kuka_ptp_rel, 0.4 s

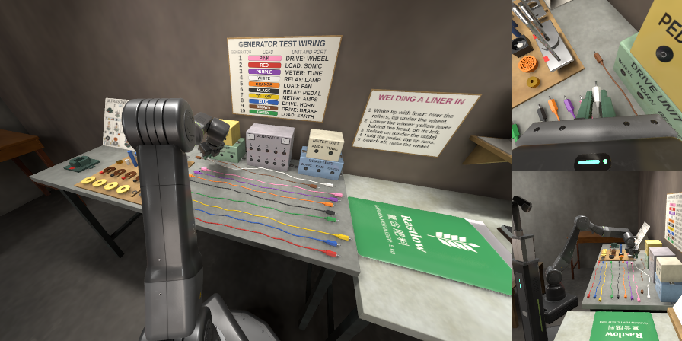R joints 37 39 60 30 54 -53, 621 -387 67, 61 4 -79, 6 -100 0, 15. Torso joints 240. Base. Head -42 34. Camera -103 -61 500, 61 -55 -57, -67 -74 0

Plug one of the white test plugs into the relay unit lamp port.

PTP_REL {A1 -2.60, A2 -6.04, A3 6.36, A4 -11.80, A5 -7.77, A6 22.38}
GRIP(0.4)
